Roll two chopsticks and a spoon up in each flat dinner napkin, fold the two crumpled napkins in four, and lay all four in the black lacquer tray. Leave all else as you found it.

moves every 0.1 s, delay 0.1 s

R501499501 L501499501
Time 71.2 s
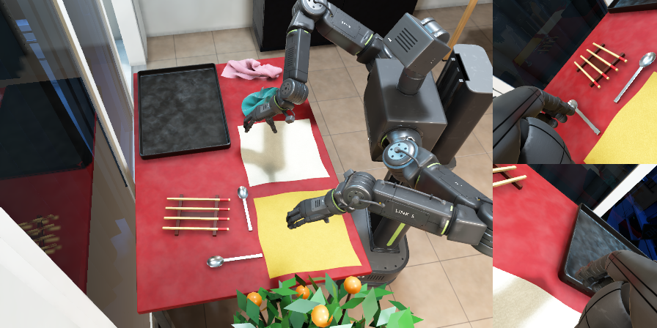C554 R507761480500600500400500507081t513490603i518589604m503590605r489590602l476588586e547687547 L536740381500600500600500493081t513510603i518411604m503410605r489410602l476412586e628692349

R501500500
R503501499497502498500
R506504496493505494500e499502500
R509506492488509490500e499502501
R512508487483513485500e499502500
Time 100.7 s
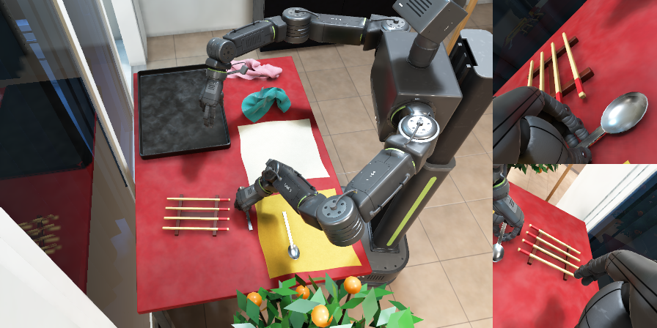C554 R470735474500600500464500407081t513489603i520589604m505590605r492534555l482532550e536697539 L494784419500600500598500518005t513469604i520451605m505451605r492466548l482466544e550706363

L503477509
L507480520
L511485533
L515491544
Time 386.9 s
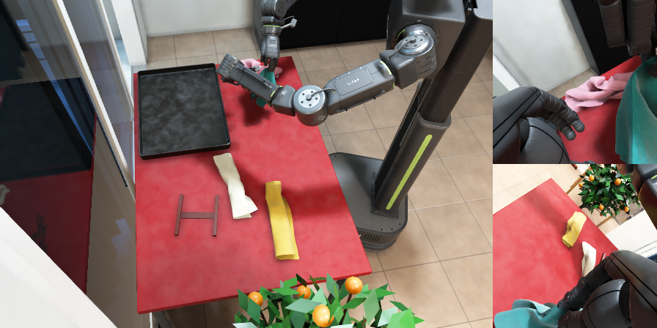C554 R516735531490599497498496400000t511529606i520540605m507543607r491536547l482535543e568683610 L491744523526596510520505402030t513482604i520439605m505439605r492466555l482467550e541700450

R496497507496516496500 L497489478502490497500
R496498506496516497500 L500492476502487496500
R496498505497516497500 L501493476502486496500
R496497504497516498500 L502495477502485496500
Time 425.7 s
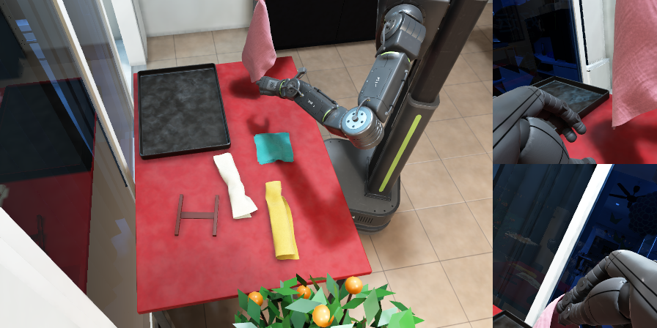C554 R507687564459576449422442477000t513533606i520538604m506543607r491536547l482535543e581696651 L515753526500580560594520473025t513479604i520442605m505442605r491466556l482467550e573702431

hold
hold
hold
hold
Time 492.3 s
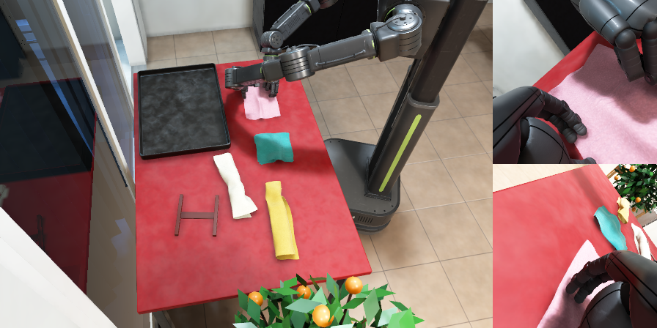C554 R521785554487599495513497401036t512513605i520562606m505560605r492534555l482533550e574719624 L494786551513599504498504400021t513479604i520446605m506444605r492467556l482467550e534700493

Rt501505500i500494500m500495500 Lt500497500i500505500m500504500
Rt501505500i500494500m500495500 Lt500496500i500505500m500504500
Rt500505500i500494500m500495500 Li500505500m500504500
Rt500505500i500494500m500495500 Lt499496500i499506500m500504500
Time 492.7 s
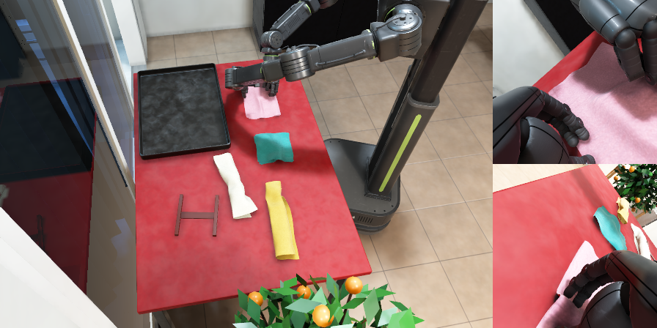C554 R521785554487599495513497401025t512518605i520556606m505554605r492534555l482533550e574719624 L493786551513599504498504400013t513476604i520452606m506449605r492467556l482467550e534700493

Rt500505500i500494500m500495500 Lt499496500i499506500m500504500
Rt501506500i500494500m500495500 Lt499496500i500506499m499505500
Rt501506500i500493500m500495500 Lt500495500i500506498m499505500
Rt500506500i500493500m500495500 Lt500495500i500505499m500505500
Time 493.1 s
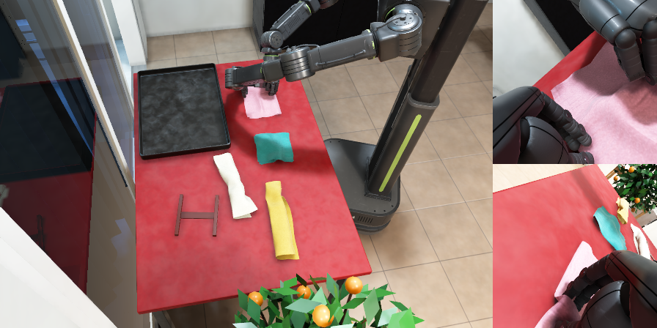C554 R521785554487599495513497401013t513524605i520549606m505548605r492534555l482533550e574719624 L494786551513599504498504400004t513473605i520459605m505454605r492467556l482467550e534700493

Rt500506500i500493500m500494500 Lt500494500m500505500
Rt500506500i500493499m500494500 Lt499495500m500505500
Rt500507499i500498499m500493499 Lt499494500m500505500
Rt500508499m500493499 Lt499493500m500504500
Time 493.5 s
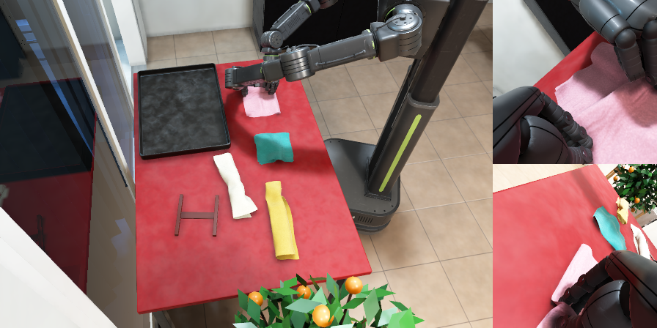C554 R521785554487599495513497401003t512527605i521543606m506543606r492534555l482533550e574719624 L494786552513599504498504400000t513468605i520461605m505460605r492467556l482467550e534700493

Rt500505499i499497499m499497499 Lt499492499
Rt501510497i499494498m499495497r500500499l500500499 Lt500492499i499500500m500501500
Rt501515495i498492497m499493496r500500497l501500498 Lt500491497i498503499m500503499r500499499
Rt501516495i498492497 Lt501486495i497507497m499505497r500500498l501500498
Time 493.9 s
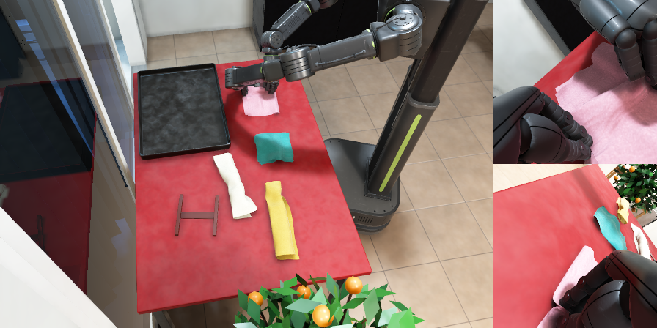C554 R521785554487599495513497401001t512528605i521541605m506542606r492534554l482533549e574719624 L494786552513599504498504400000t514464605i520458605m505463605r492466555l482467550e534700493

Rl501500498 Lt501485495r500500497
Rr500500498l500500498 Lt500486495
Rr500500498 Lr500500498l500500498
Rr500500498l500500498 Li497508497r500500498
Rr500500498 Lr500500498l500500498
Rr500500498l500501498 Lr500500498l500500498
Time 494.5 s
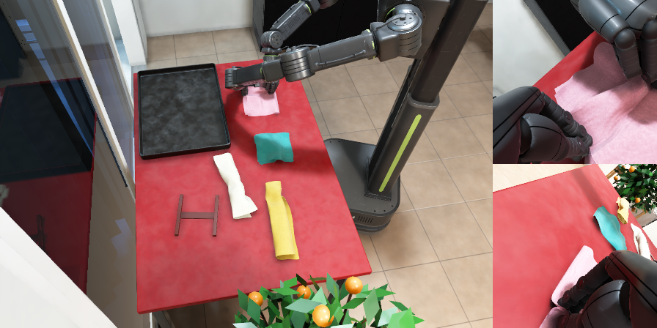C554 R521785554486599495513497401000t513528605i521541605m507542606r492534550l482533545e574719624 L494786551514599504498504400000t513462605i521459605m504463604r492467551l482467546e534700493

Rr500500498 Lr500500498
Rr500501498 Lr500500498l500499498
Rl500501499 Lr500499498
Ll500499498
Rr500501499l500501499
Lr500499499l500499499
R501499501 L501497500
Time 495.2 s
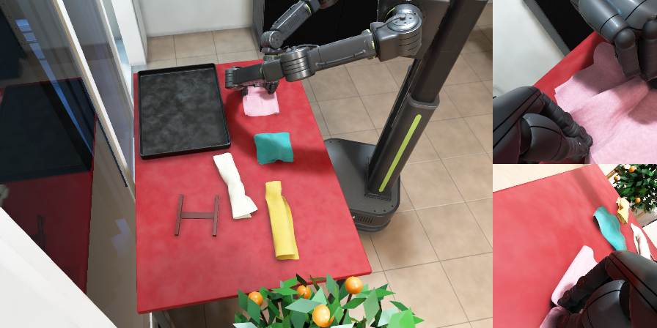C554 R521785554486599495513497401000t513528605i521541605m507542606r492535547l482535543e574719624 L494786551514599504498504400000t513462605i521459605m504463604r492466548l482465543e534700493

R501495501r499501499 L501493500r500499499
R501491501 L501490500r500499499
R502488500m498492496 L501487500
R502487500 L502487499
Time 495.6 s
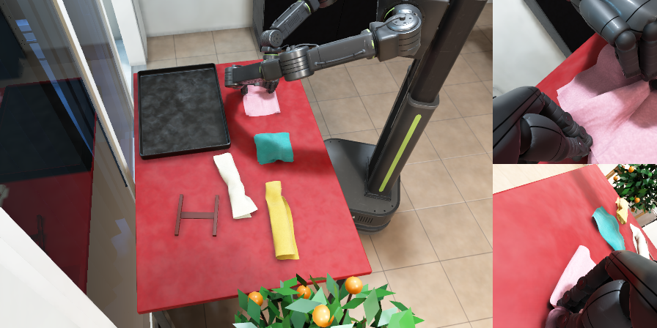C554 R520783554487599495513497401000t513528605i521540605m507542607r491536547l482535543e574718625 L493783552513599504498504400000t513462605i521459605m504463604r492464547l482465543e533698492

R502488500 L502487499
R501490500 L502489500
R501492500 L501492500
L501495500
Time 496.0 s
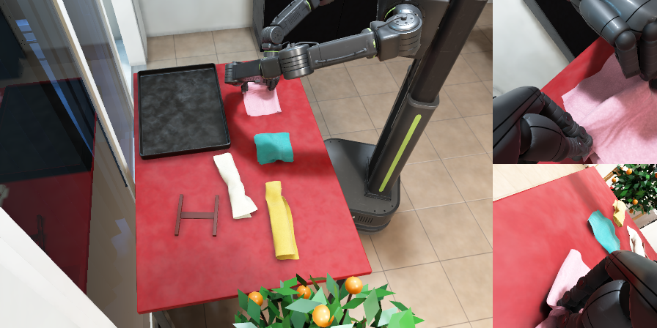C554 R521780554487599495513497401000t513528605i521540605m507542607r491536547l482535543e574716626 L494780551513599504498504400000t513462605i521459605m504463604r492464547l482465543e533694490

R501497500 L501497500
Lt499500500i499501500m501495501r499500501
Lt499501499i499499500r500501504l501502503
Lr500501506l501502505
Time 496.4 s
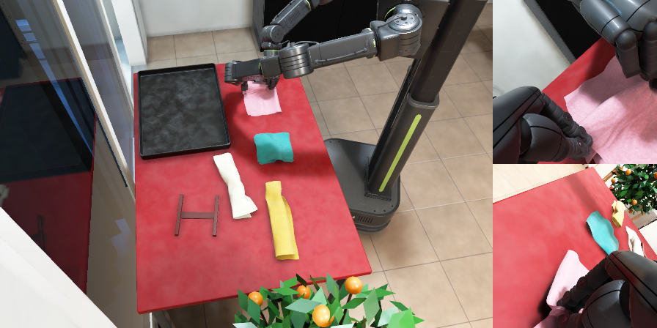C554 R521779554487599495513497401000t513528605i521540605m507542607r491536547l482535543e574716627 L493779551514599504498504400000t513463605i520458605m505461604r492465548l482465543e533694490

Lt500491497i498507497m500504499
Lt500486496i498509497m499506499r500500501l500500501
Lr500500498l500500498
hold
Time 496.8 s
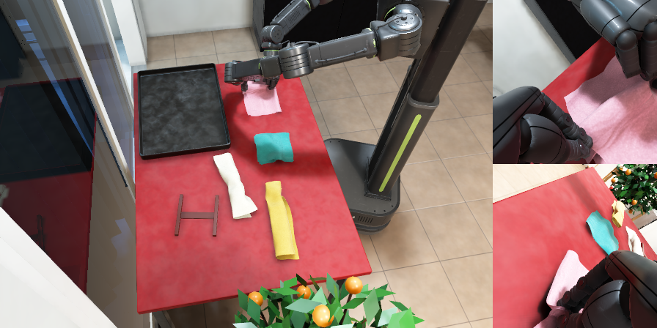C554 R521779554487599495513497401000t513528605i521540605m507542607r491536547l482535543e574716627 L493779551514599504498504400000t513462605i521460605m504464604r492465551l482467546e533694490

Lr500500498l500499498
Lr500500498l500499498
Lr500500498
Lr500499498
Ll500499499
hold
Lr499499499
hold
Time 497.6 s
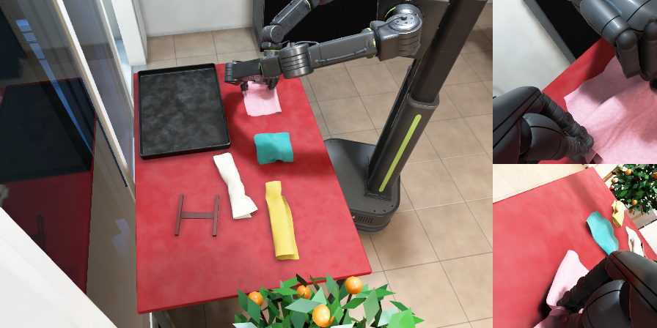C554 R521779554487599495513497401000t513528605i521540605m507542607r491536547l482535543e574716627 L493779551514599504498504400000t513462605i522460605m504464605r491464547l482465543e533694490

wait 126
L501499500499496501500
L501499500499493503500t501493497i498503499m501501499r500500501l500501501
L501500500499491504500t500506500i499493501m501490501r500501504l500500502
L501500500499490505500t500515500i499483501m501478502r501502507l501502505
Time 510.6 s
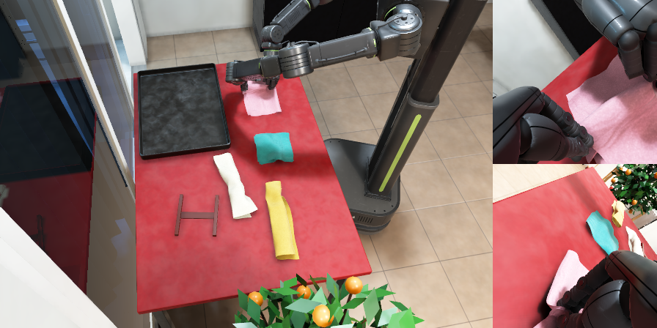C554 R521779554487599495513497401000t513528605i521540605m507542607r491536547l482535543e574716627 L493779551511599504505503400000t513463605i521458605m504462604r491464548l481465544e532692488

L501501501498490505500t499519500i500482501m501477502r500501504l501501503
L501502501498490505500t499516500i500485500m501484500l500501502
L502504501498491505500i499492499r500500502l500500501
L502505500498492505500
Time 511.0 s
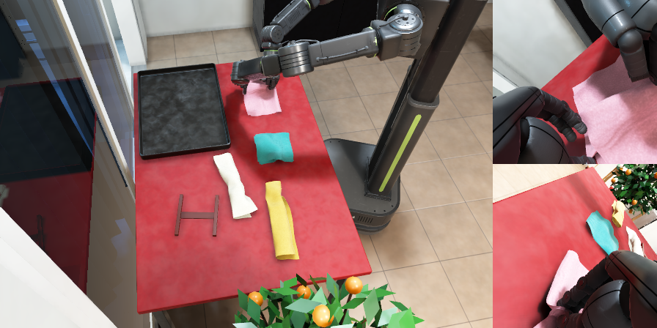C554 R521779554487599495513497401000t513528605i521540605m507542607r491536547l482535543e574716627 L493780552505600503516502401029t512481605i521440606m505440605r491466553l482467547e532689486

L502507500498494504500l500500501
L501508500499495503500r500500501l500500501
L501509500499497502500l500500501
L502509500
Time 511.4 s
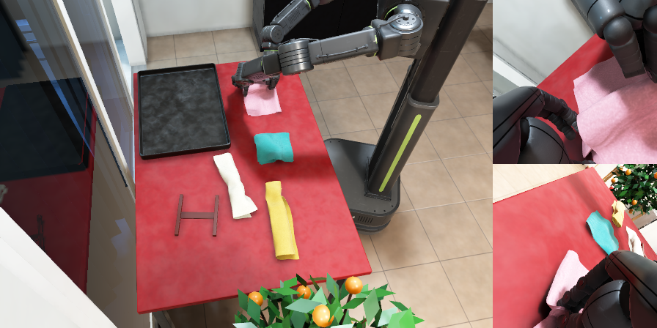C554 R521779554487599495513497401000t513528605i521540605m507542607r491536547l482535543e574716627 L493783552501600501523501403031t512482605i520439606m506439605r492466555l482467549e532689487

L502508500499499501500l501500501
L502507500
hold
Ll500501501
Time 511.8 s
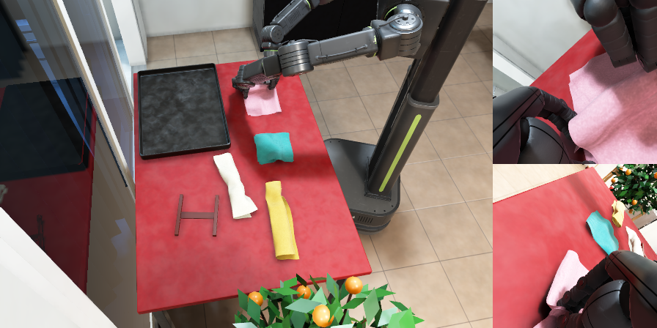C554 R521779554487599495513497401000t513528605i521540605m507542607r491536547l482535543e574716627 L493786551500600501523501403031t512482605i520439606m506439605r492466555l482467549e532691488

hold
L501501500
hold
Lt500496500i500503500m500503500
Lt500494500i500506500m500505500
Lm500505500
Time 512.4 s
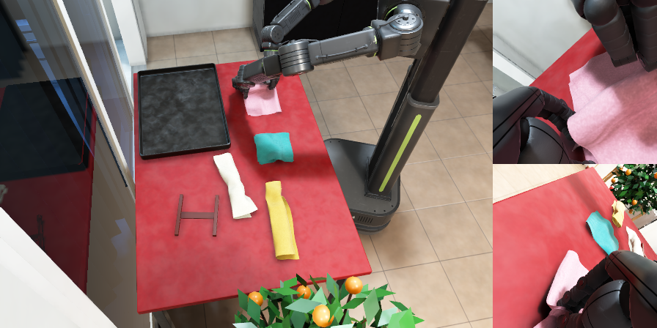C554 R521779554487599495513497401000t513528605i521540605m507542607r491536547l482535543e574716626 L493786551500600500524500403026t512481605i520442606m506441605r492466555l482468550e532691488

Lt500494500i500506500m500505500
Lt500494500i500506500m500505500
Lt500494500i500506500m500505500
Lt501493500i500507500m500505500
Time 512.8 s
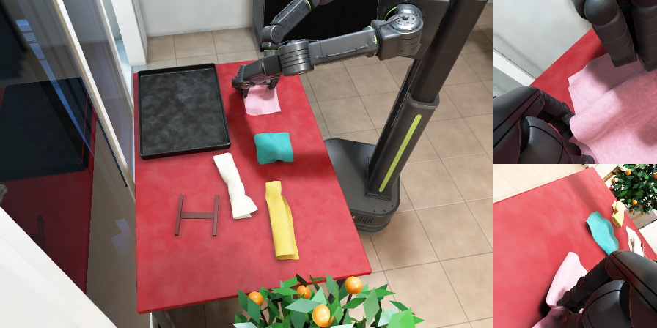C554 R521779554487599495513497401000t513528605i521540605m507542607r491536547l482535543e574716626 L493786551500600500523500403014t512475605i520449606m506448605r492466555l482468550e532691488

Lt501493500i500507500m500505500
Lt500493499i500507499m500505500
Lt500493499i500507499m500505500
Lt500493500i500507499m500505500
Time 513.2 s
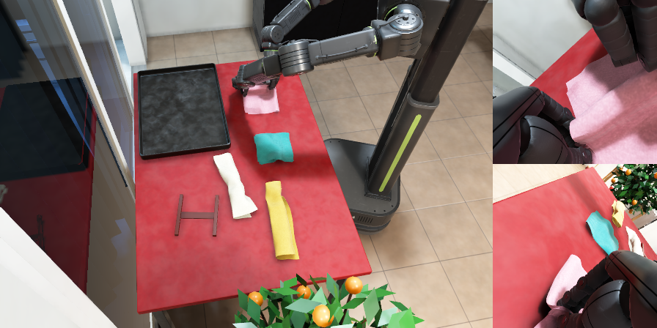C554 R521779554487599495513497401000t513528605i521540605m507542607r491536547l482535543e574716626 L493786552500600501523501403001t512469605i521455606m506454605r492466555l482468550e532691488

Li499507498m500506500
Lt500497499m500506499
Lt501496498i498503499m500503499
Lt501489497i498505498m499502498l500500499
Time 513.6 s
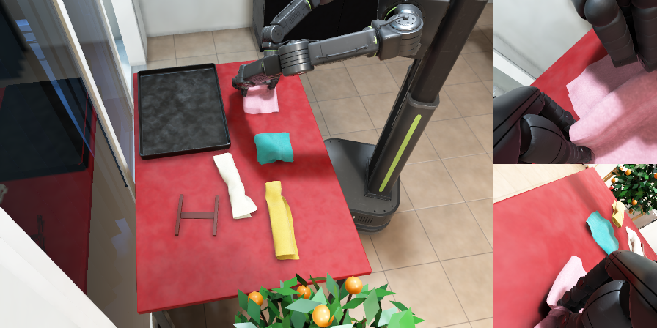C554 R521779554487599495513497401000t513528605i521540605m507542607r491536547l482535543e574716626 L493786552500600500524500403000t512468606i521458606m506459605r492466555l482468550e532691488

Lt502483495i497507497m499504497r500500497l501500498
Lt502483495
Ll501500498
Li497509497r500500498l501500498
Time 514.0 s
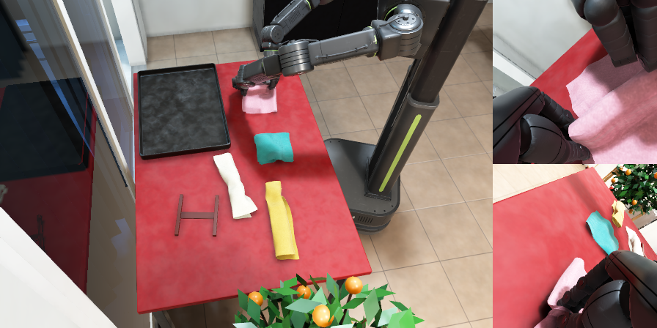C554 R521779554487599495513497401000t513528605i521540605m507542607r491536547l482535543e574716626 L493786552500600501524501403000t512465605i521456606m505459605r492466553l483468548e532691488

Lr500500498
Lr500500498l500500498
Lr500500498l500500498
Lr500500498
Lr500500498l500499498
Lr500499498
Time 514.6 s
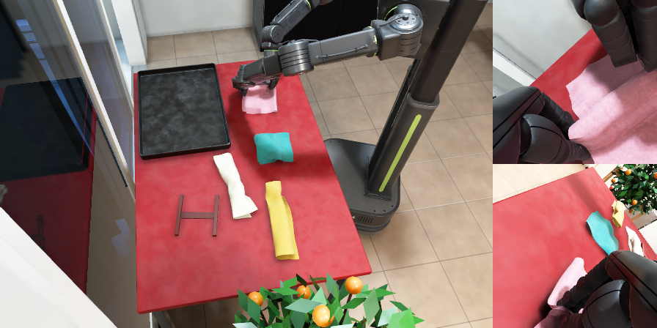C554 R521779554487599495513497401000t513528605i521540605m507542607r491536547l482535543e574716627 L493786552500600501524501403000t512465606i521457606m505459605r492466549l482467544e532691488

hold
Ll500499499
L501501500r499499499
R501499500 L501497500
R501497500 L501492500l500499499
R501496500 L501488500r500499499
R501495500 L502485500
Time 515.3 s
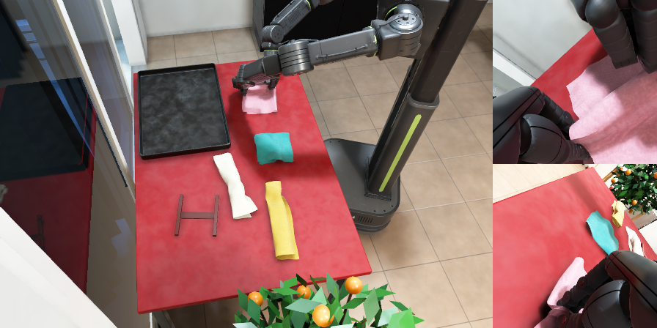C554 R521779554487599495513497401000t513528605i521540605m507542607r491536547l482535543e574716627 L493784552500600501524501403000t512465606i521457606m505459605r491464547l482465543e532689487

L502484500
R501496500 L502485500
L500487500
R501497500e497496500 L501490500
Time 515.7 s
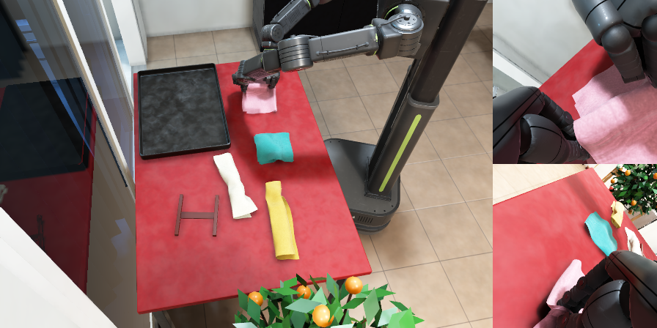C554 R521778554487599495513497401000t513528605i521540605m507542607r491536547l482535543e573715627 L493780552500600501523501403000t512465605i521457606m505459605r491464547l482465542e531684486

L501493500
hold
L501498500
hold
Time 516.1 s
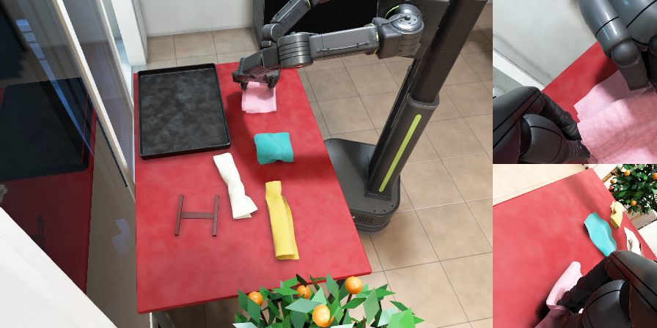C554 R521777554487599495513497401000t513528605i521540605m507542607r491536547l482535543e573714627 L493778551500600501523501403000t512465605i521457606m505459605r491464547l482465542e531683486

hold
R501494500 L501494501
R501489500 L501488500
R501481501 L501480500500500499500
R501476501 L501476499
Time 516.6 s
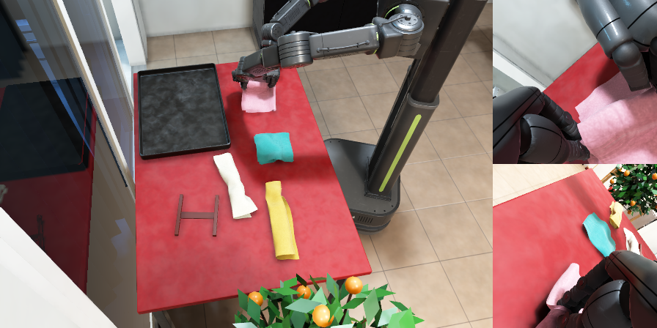C554 R521775554487599495513497401000t513528605i521540605m507542607r491536547l482535543e573713628 L493775552500600501523501403000t512465605i521457606m505459605r491464547l482465542e530680486

R501472501 L502472500501500499500
R501471501 L502470500501500499500
R502471500 L501470500501500498500
R501470500 L501470499500500498500
